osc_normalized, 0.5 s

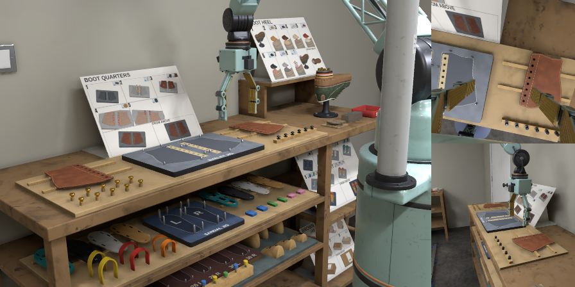R 810 -261 99, 0 2 -100, 6 -100 -2, 158. Camera -433 1061 477, 69 -67 -26, -70 -71 -2

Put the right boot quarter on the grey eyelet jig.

[0.085, -0.686, -0.087, -0.001, 0.001, 0.040, -0.79]
